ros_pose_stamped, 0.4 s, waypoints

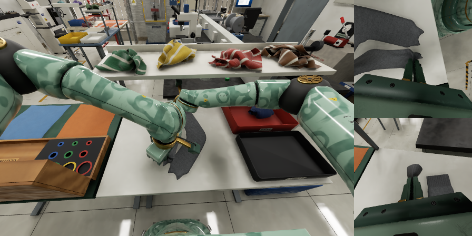R 623 1 93, 64 31 -71, 43 -91 -1, 4. L 358 29 100, 5 8 -100, -80 60 1, 4. Base. Head -3 48. Camera 172 -4 505, 67 -3 -74, -5 -100 0
right_pose: {position: {x: 0.6227, y: 0.0012, z: 0.0927}, orientation: {x: -0.902, y: -0.199, z: -0.372, w: 0.088}}
right_gripper: {position: 0.0043}
left_pose: {position: {x: 0.3578, y: 0.0293, z: 0.0996}, orientation: {x: -0.445, y: 0.894, z: 0.024, w: 0.042}}
left_gripper: {position: 0.0044}
base: {forward: 0.0000, left: 0.0000, turn_left: 0.000}
head: {pan: -0.051, tilt: 0.836}

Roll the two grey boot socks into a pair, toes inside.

right_pose: {position: {x: 0.6240, y: -0.0637, z: 0.0911}, orientation: {x: -0.901, y: -0.207, z: -0.369, w: 0.092}}
right_gripper: {position: 0.0055}
left_pose: {position: {x: 0.3584, y: -0.0359, z: 0.0989}, orientation: {x: -0.446, y: 0.895, z: 0.009, w: 0.017}}
left_gripper: {position: 0.0000}
base: {forward: 0.0000, left: 0.0001, turn_left: 0.000}
head: {pan: -0.054, tilt: 0.838}
